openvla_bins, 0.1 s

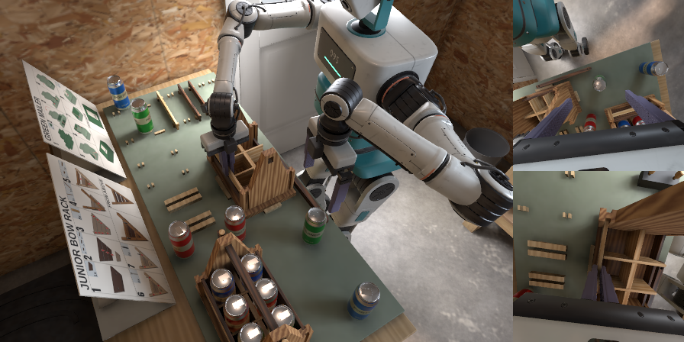R -87 -4 1119, 0 63 78, 87 -39 31, 7. L 153 31 860, 0 62 78, 32 74 -59, 128. Base. Camera 967, 0 -62 -78

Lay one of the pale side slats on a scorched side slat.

128 130 130 128 128 128 0 128 128 128 128 128 128 255 128 128 128
